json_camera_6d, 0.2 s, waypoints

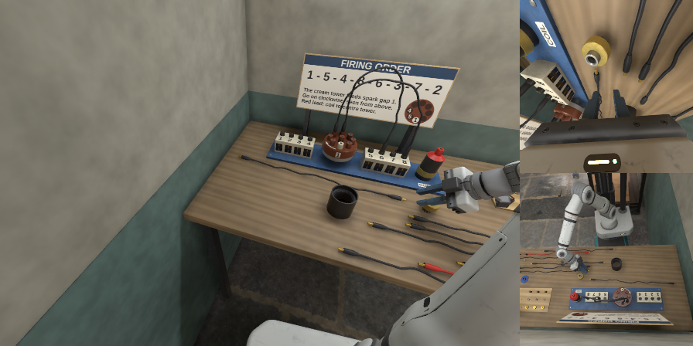R 486 73 684, -43 29 85, -26 86 -43, 25. Base. Camera 599, 0 -73 -68
{"arm": {"position": [0.486, 0.073, 0.684], "rotation": [0.863, 0.409, 0.296, -0.263, 0.865, -0.427], "gripper": 0.025}, "base": [0.000, 0.000, 0.000]}

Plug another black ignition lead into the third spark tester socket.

{"arm": {"position": [0.507, 0.095, 0.673], "rotation": [0.785, 0.547, 0.290, -0.386, 0.799, -0.461], "gripper": 0.025}, "base": [0.000, 0.000, 0.000]}
